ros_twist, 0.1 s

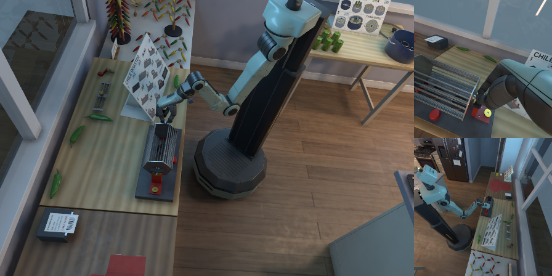R 585 -174 179, 29 24 -93, 64 -77 0, 0, tips 20 42 149, 23 62 150, 8 52 90, -14 48 79. Base. Camera 1215 464 1352, -50 -30 -81, -68 72 15

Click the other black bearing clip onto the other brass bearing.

twist: {linear: {x: 0.000, y: 0.000, z: -0.021}, angular: {x: 0.00, y: 0.00, z: 0.00}}
gripper: {position: 0.000}
thumb: {thumb_x: 0.000, thumb_y: 0.013, thumb_z: 0.000}
index: {index_x: 0.000, index_y: 0.000, index_z: 0.000}
middle: {middle_x: 0.000, middle_y: 0.000, middle_z: 0.000}
ring: {ring_x: 0.000, ring_y: 0.000, ring_z: 0.000}
cmd_vel: {linear: {x: 0.000, y: 0.000}, angular: {z: 0.00}}
